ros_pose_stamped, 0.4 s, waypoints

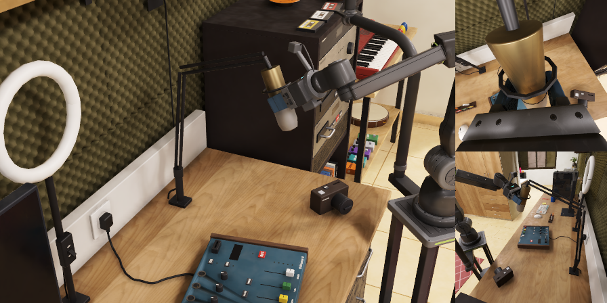R 367 -195 1209, 46 -68 -58, -83 -56 0, 50. Camera 903 996 1817, -27 -82 -50, -95 32 -2
pose: {position: {x: 0.3674, y: -0.1948, z: 1.2086}, orientation: {x: 0.784, y: -0.416, z: 0.407, w: 0.216}}
gripper: {position: 0.0499}

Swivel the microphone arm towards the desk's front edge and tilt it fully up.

pose: {position: {x: 0.3274, y: -0.2315, z: 1.2627}, orientation: {x: 0.838, y: -0.373, z: 0.364, w: 0.162}}
gripper: {position: 0.0447}
